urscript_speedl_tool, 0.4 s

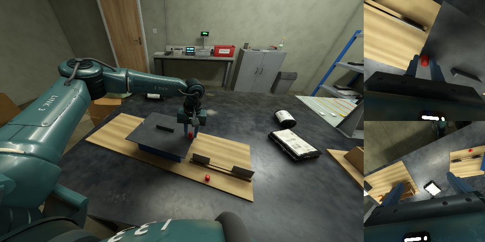R 460 23 70, 0 100 0, -95 0 33, 110. L 40 377 390, 0 100 0, -98 0 19, 30. Base. Head 19 38. Camera 502, 0 61 79, 100 0 0

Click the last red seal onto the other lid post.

speedl(in_tool([0.000, 0.000, 0.000, 0.00, 0.00, 0.00]), a=5) # right
rq_move(0) # right
speedl(in_tool([0.036, -0.027, -0.107, 0.00, 0.00, 0.00]), a=5) # left
rq_move(184) # left
set_base([0.000, 0.000, 0.000])
set_head([0.00, 0.00])
